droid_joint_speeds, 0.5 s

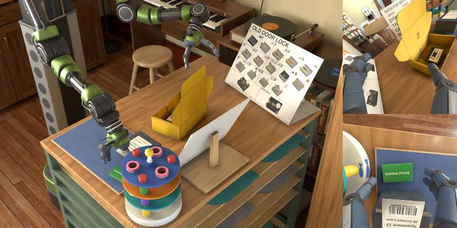R joints 12 25 59 7 -44 158, 673 -351 60, 1 -13 -99, -100 -8 0, 101, tips 0 -60 146, 12 59 147, -12 58 147. L joints 23 9 90 54 -104 -4, 611 233 206, 76 -50 -42, -65 -62 -43, 123, tips 0 70 145, 12 -69 147, -12 -69 147. Torso joints 788. Base. Camera 1597 -1097 1160, -53 60 -60, 77 64 -4

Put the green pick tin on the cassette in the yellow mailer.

[0.00, 0.01, -0.01, 0.00, 0.00, -0.01, 0.19, 0.000, 0.000, 0.000, 0.000, 0.000, 0.000, 0.000, 0.000, 0.000, 0.00, 0.00, 0.00, 0.00, 0.00, 0.00, 0.03, 0.000, 0.000, 0.000, 0.000, 0.000, 0.000, 0.000, 0.000, 0.000, 0.000, 0.000, 0.000, 0.000]
